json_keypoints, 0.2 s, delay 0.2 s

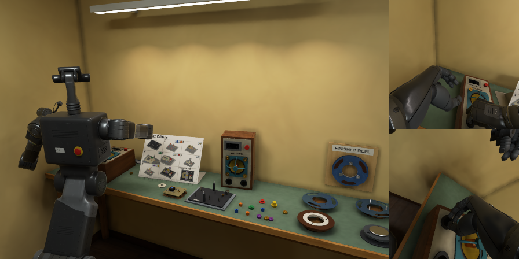R 366 173 169, 0 0 -100, 42 91 0, 5, tips 16 35 124, 24 57 125, 6 53 126, -10 40 66, -22 39 60. L 397 280 341, 24 -67 -71, -94 -34 0, 28, tips 15 -25 124, 24 -69 125, 7 -69 125, -10 -40 66, -21 -39 60. Base. Camera -1314 -908 836, 94 21 -26, 21 -98 -2
{"right": {"points": [365.4, 173.2, 289.5, 360.6, 161.8, 169.5, 371.1, 184.3, 169.5], "thumb": [15.5, 35.3, 124.2], "index": [23.9, 57.0, 125.3], "middle": [6.4, 53.2, 125.5], "ring": [-9.8, 40.3, 66.4], "little": [-21.6, 39.4, 59.7]}, "left": {"points": [368.0, 360.3, 426.0, 373.9, 272.2, 341.2, 419.3, 288.6, 341.2], "thumb": [14.8, -25.5, 123.9], "index": [23.6, -68.6, 125.3], "middle": [6.6, -69.0, 124.8], "ring": [-9.8, -40.5, 65.8], "little": [-21.1, -38.7, 59.8]}, "base": [0.0, 0.0, 0.000]}

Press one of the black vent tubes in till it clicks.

{"right": {"points": [364.9, 172.9, 267.4, 361.2, 163.6, 147.4, 369.7, 181.7, 147.4], "thumb": [15.4, 41.6, 124.2], "index": [23.9, 50.3, 125.4], "middle": [6.4, 50.2, 125.5], "ring": [-9.8, 40.4, 66.7], "little": [-21.4, 39.5, 59.7]}, "left": {"points": [368.1, 360.5, 425.9, 373.9, 272.3, 341.1, 419.6, 288.8, 341.1], "thumb": [14.9, -25.3, 123.9], "index": [23.6, -68.6, 125.2], "middle": [6.7, -69.1, 124.8], "ring": [-9.8, -40.6, 65.7], "little": [-20.9, -38.6, 59.8]}}
